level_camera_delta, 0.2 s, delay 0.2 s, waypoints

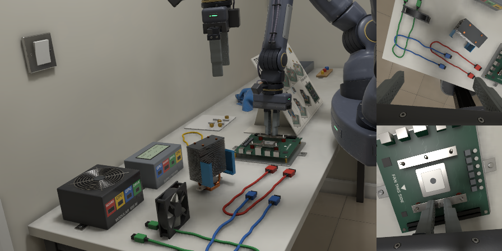R 220 446 1250, -8 99 -10, -79 0 61, 14. L 56 157 890, 0 100 0, 20 0 98, 110. Base. Camera 500, -3 31 95, 100 10 0

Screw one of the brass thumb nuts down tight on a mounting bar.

R480480500500501500511 L500500500500500500500 B500500500
